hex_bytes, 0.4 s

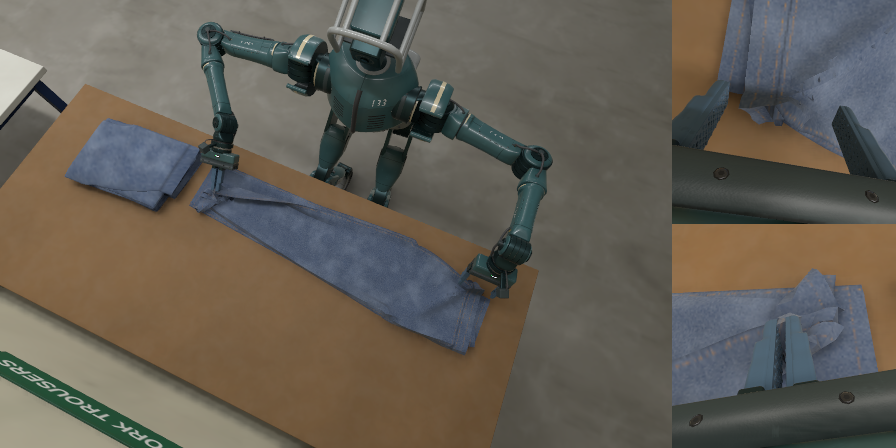R -396 1119 506, -23 57 -79, -96 -1 28, 5. L 420 1080 168, -13 95 -29, -91 0 42, 88. Base. Camera 1181, 0 95 32, 100 0 0

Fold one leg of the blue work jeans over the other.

7437FD796800800800EFC82B7B78328027CB804336800800800
